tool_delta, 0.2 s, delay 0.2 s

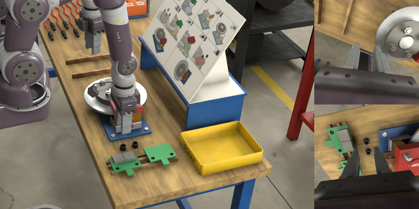R -46 973 1218, 1 100 1, -37 0 93, 35. L -166 897 1535, 0 100 0, 58 1 -81, 32. Base. Camera 1070, 3 59 81, 100 -6 0

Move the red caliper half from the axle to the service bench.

R487528446500501428558 L500500500 B500500500
